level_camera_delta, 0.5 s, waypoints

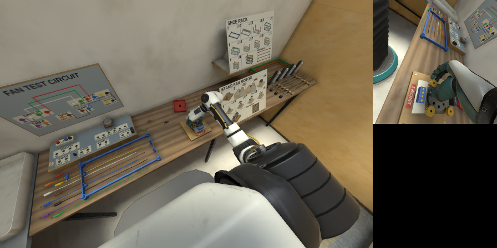R 54 658 452, 2 100 1, -98 2 -22, 24, tips 15 28 124, 24 67 125, 6 66 125, -10 40 66, -21 39 60. Base. Head -29 55. Camera 1553, 0 82 57, 100 0 0

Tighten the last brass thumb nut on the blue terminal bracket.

R498499500499453502501t499499500i500500500m500501500r500499500l500500500 B500500500
